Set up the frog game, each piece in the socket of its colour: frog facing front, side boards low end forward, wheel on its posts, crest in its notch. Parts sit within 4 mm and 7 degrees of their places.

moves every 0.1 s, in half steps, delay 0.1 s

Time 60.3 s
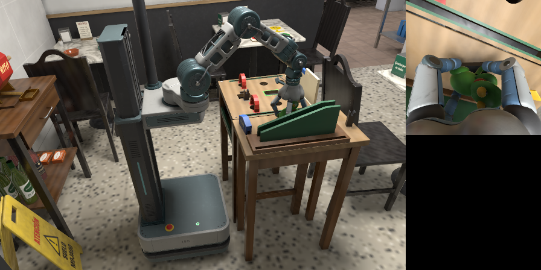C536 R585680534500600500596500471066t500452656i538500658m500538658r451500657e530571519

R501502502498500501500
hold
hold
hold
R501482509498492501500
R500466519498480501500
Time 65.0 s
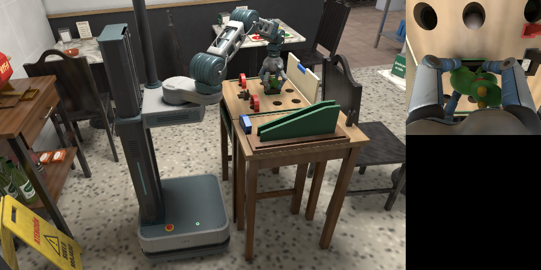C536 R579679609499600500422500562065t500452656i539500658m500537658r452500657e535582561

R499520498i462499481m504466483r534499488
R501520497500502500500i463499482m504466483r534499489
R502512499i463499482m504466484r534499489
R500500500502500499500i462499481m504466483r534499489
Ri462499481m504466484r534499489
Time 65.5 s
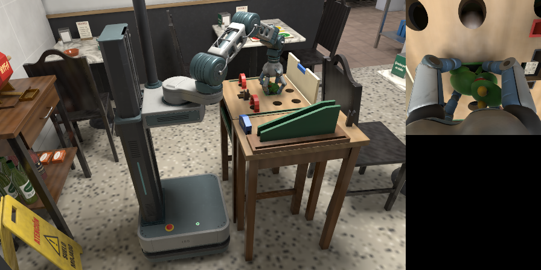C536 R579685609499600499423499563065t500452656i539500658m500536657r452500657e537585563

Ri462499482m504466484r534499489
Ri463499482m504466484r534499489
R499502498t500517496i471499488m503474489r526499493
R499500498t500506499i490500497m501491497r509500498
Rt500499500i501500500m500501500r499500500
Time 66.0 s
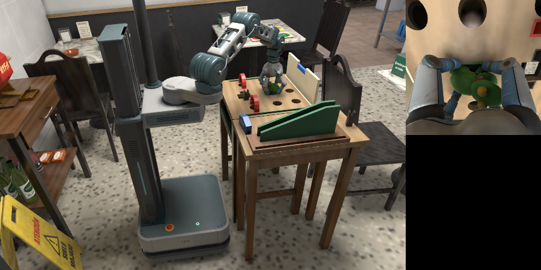C536 R579685609499600500422499563065t500452656i539500658m500536657r452500657e537585563

Rt500497500i504500500m500503500r497500500
Rt500496500i506500500m500506500r495500500
R502500499500500500500t500488501i520500500m500522500r488500500
R500496500t500488501i517500500m500519500r488500500
R500478500t500495501i512500500r493500500
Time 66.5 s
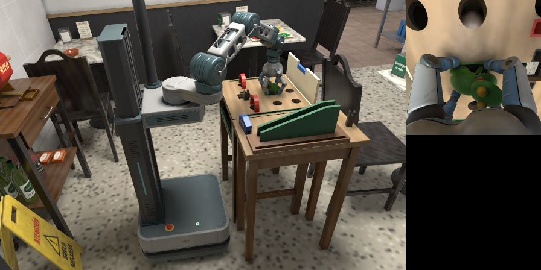C536 R579685609499600500422499563079t500446657i546500658m500544658r445500657e537585562

R498456501t500502500r501500500
R500432500r504500500
R499420498
R500426500t500501500
R500442500
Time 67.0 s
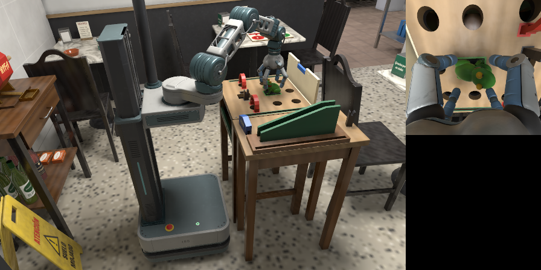C536 R579672609499600500422499563097t500442658i557500658m500558658r441500657e535578560

R500466500
hold
hold
hold
hold
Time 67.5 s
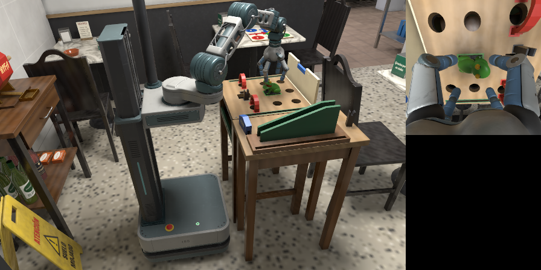C536 R579664609499600500422499563096t500442658i557500658m500558657r442500657e533575559

hold
R501502502
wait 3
R501478497500502500500t500506500i494500500m500494500r506500500
R506454494500506500500t500512500i488500500m500488500r512500500
R519432478499518498500t500512500i488500500m500488500r512500500e494484480
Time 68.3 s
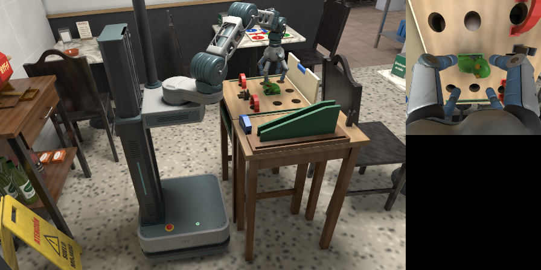C536 R579663609499600500423499563095t500443658i557500658m500557658r443500657e533575559

R531426460499534496500t500512500i488500500m500488500r512500500
R546434439499550496500t500512500i487500500m500488500r512500500
R555448428499560496500t500503499i495500499m500496499r503500499
R562468423501566494500t500510497i484500495m500485496r515500496
R561482421501568494500t500502499i496500499m500497499r503500499
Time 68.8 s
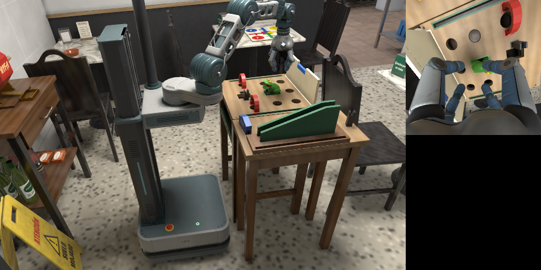C536 R588647597502600500449501586059t500462658i539500658m500540658r460500657e533570551

R560490420503568493500t500510497i485500495m500486496r514500496
R561496421503566493500t500499502i503500502m500502502r499500502
R561500421503566493500t500503500i494500499m500494499r506500499
R561504421504566492500t500496502i506500502m500505502r495500502e521514470
R561504421504566492500i505500502m500504502r496500502e521518470
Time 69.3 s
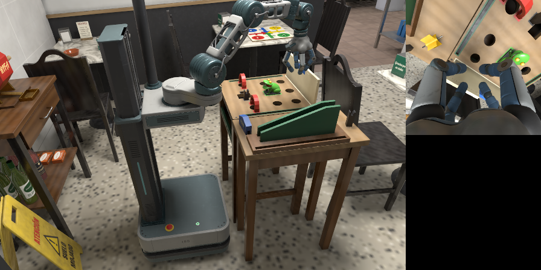C536 R605644577507600500508500600046t500467657i531500656m500532656r468500656e537570543

R560504420506566494500m500505502e525522469
R561506421507566493500r498500501
R561506421507568493500
R561506421509568492500
R562506423509566492500
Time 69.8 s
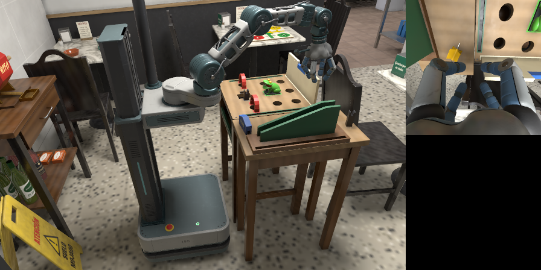C536 R621645556513599499564493577052t500465657i535500658m500535658r465500657e544575535

R561508421509566492500
R561512421509566492500
R561518421512564492500
R559522423512564492500e539552472
R554532426512560492500
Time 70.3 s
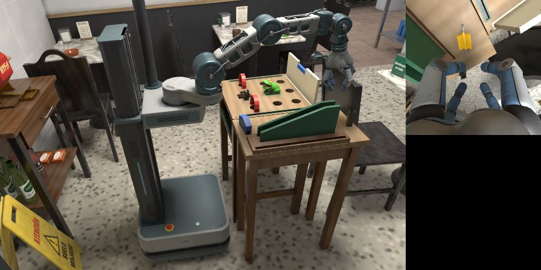C536 R637648536518598499595483526052t500465657i535500658m500535658r465500657e554583528

R549540436512554492500
R537544454507538493500
R521542474504522495500
R509530489501510497500
R504518495
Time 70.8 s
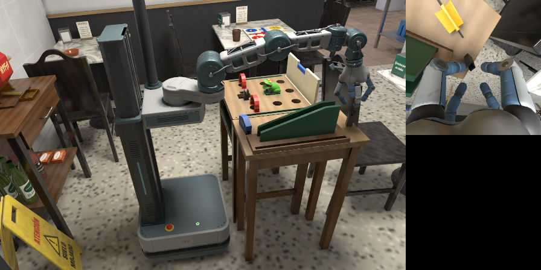C536 R648658522522598498596478484052t500465657i535500658m500535658r465500657e562595523

R501510502
hold
hold
hold
hold
R499510498501500502500t500504500i495500500m500495500r505500500
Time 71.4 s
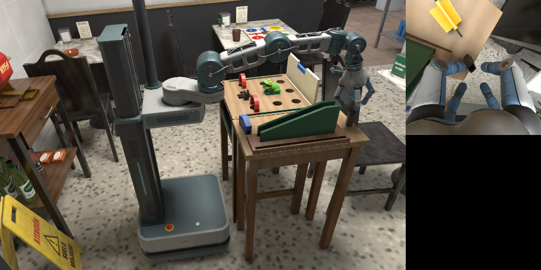C536 R649661521523597498596477483052t500465657i535500658m500535658r465500657e562596523

R499524498
R500538500t500504500i495500500m500495500r505500500
R500546500t500504500i495500500m500495500r505500500
R500546500t500504500i495500500m500495500r505500500
R500546500t500504500i495500500m500495500r505500500e499524496
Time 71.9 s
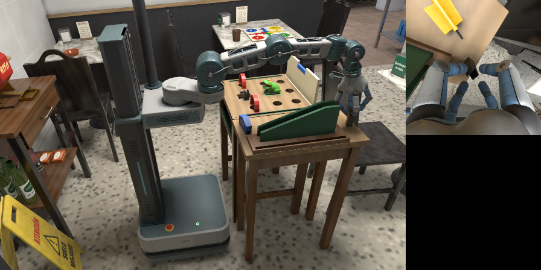C536 R649669521522598498596478483040t500470657i529500658m500529658r471500657e563599523

R500536500t500504500i495500500m500495500r505500500
R500524500t500504500i495500500m500495500r505500500
R500510500t500504500i495500500m500495500r505500500
Rt500504500i495500500m500495500r505500500
Rt500504500i495500500m500495500r505500500
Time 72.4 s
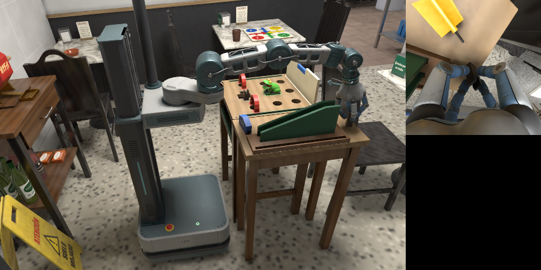C536 R649676521522598498596478483027t500476657i522500658m500522658r478500657e563603522

Rt500505500i495500500m500497500r505500500
Rt500505500i494500500m500500499r505500500
Rt500501499i498500499m500497498r502500499
Rt500505497i490500494m500487494r510500495
Rt500510494i482500489m500479490r518500490
